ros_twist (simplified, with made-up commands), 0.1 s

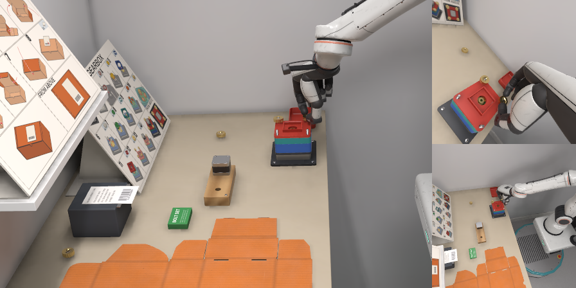R 433 -284 883, 0 -4 -100, 33 -94 4, 8, tips 24 45 155, 25 87 157, 9 61 105, -14 57 94, -30 56 85. Base. Camera 423 1433 1677, 13 -89 -44, -99 -11 -9

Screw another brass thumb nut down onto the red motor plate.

twist: {linear: {x: 0.000, y: 0.000, z: 0.000}, angular: {x: 0.00, y: 0.00, z: 0.00}}
gripper: {position: 0.009}
thumb: {thumb_x: 0.001, thumb_y: 0.029, thumb_z: 0.000}
index: {index_x: 0.003, index_y: -0.013, index_z: -0.008}
middle: {middle_x: 0.001, middle_y: -0.010, middle_z: -0.007}
ring: {ring_x: 0.001, ring_y: -0.002, ring_z: -0.011}
little: {little_x: -0.003, little_y: 0.001, little_z: -0.011}
cmd_vel: {linear: {x: 0.000, y: 0.000}, angular: {z: 0.00}}
